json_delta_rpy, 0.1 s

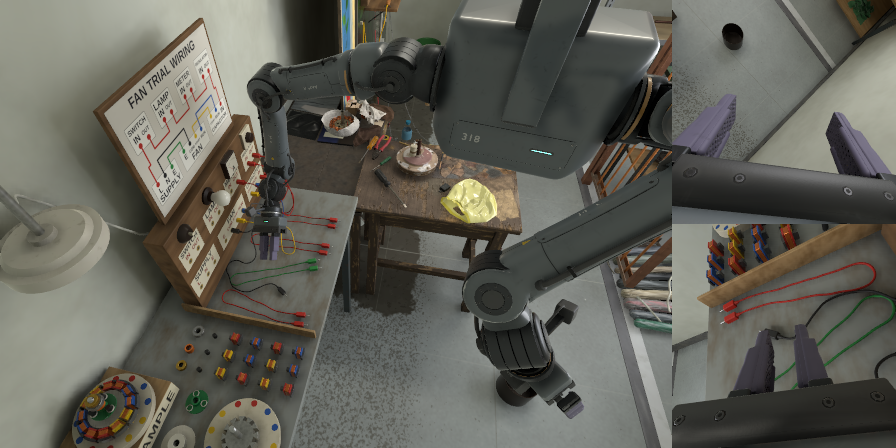R 239 -557 96, 76 24 -60, 11 -96 -25, 24. L 457 153 387, -22 48 -85, 67 71 22, 94. Camera 771 -65 1040, -59 -28 -76, -39 92 -4

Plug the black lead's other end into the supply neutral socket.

{"right": {"position": {"x": 6.7, "y": 5.8, "z": -5.7}, "rotation": {"roll": -3.3, "pitch": -0.1, "yaw": 7.5}}}
